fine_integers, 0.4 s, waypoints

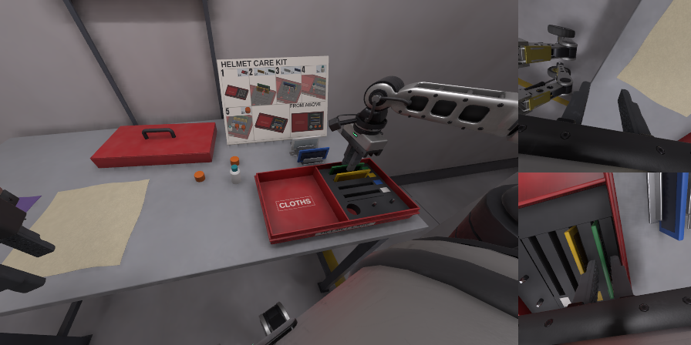R 327 -467 60, 0 0 -100, 95 -31 0, 18. L 331 198 152, 0 0 -100, 100 0 0, 40. Base. Head -28 45. Camera 112 -39 413, 62 -34 -70, -48 -88 0
32652,-46667,5976,-25398,-18483,-42,1787,33126,19768,15203,22184,22207,-19,4001,0,0,0,-4971,7813

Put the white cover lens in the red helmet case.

38972,-46125,8950,-25405,-18490,-42,2086,33109,19791,15208,22182,22203,-20,4001,4,-5,0,-4964,7813
